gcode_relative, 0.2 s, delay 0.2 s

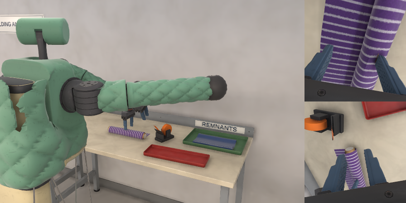R 619 -191 222, 39 1 -92, -92 -2 -39, 30. L 776 44 55, -1 0 -100, -100 -2 1, 70. Base. Camera -793 -1036 799, 84 47 -28, 49 -87 -1

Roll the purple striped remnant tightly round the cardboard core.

T2 G91 G1 X17.9 Y0.4 Z0.4
